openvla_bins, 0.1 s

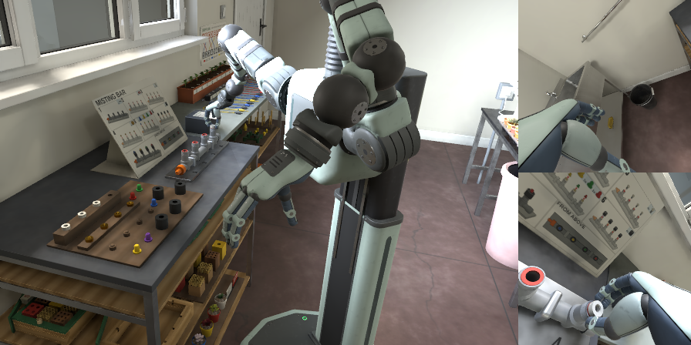R -190 -195 1695, -6 89 45, -82 -30 49, 22, tips 12 20 105, 20 55 106, 5 54 105, -8 36 48. L 4 76 580, -5 90 43, 91 -14 40, 81, tips 13 10 103, 18 -89 104, 3 -89 105, -11 -90 102. Base. Camera 662, 5 -90 -43

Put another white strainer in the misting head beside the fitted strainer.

128 128 128 128 128 128 113 128 129 128 128 127 129 128 129 128 128 127 129 128 128 128 128 128 128 255 128 128 128 128 128 128 128 128 128 128 128 128 128 128 128
